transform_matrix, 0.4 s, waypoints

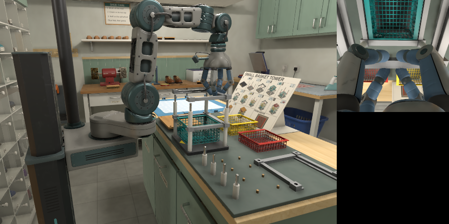R 482 -144 232, 2 0 -100, 80 60 2, 24, tips 0 -22 156, 22 0 157, 0 21 157, -21 0 157. Base. Camera -86 -868 391, 42 87 -26, 90 -43 -1
matrix: -0.601 0.799 0.019 0.482 0.799 0.602 0.001 -0.144 -0.010 0.016 -1.000 0.232; gripper: 0.024; thumb: 0.000 -0.022 0.156; index: 0.022 0.000 0.157; middle: 0.000 0.021 0.157; ring: -0.021 0.000 0.157
base: 0.000 0.000 0.000

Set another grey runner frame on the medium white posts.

matrix: -0.602 0.798 0.017 0.482 0.798 0.602 0.002 -0.144 -0.009 0.015 -1.000 0.224; gripper: 0.009; thumb: 0.000 0.000 0.144; index: -0.014 0.000 0.133; middle: 0.000 -0.014 0.133; ring: 0.014 0.001 0.134
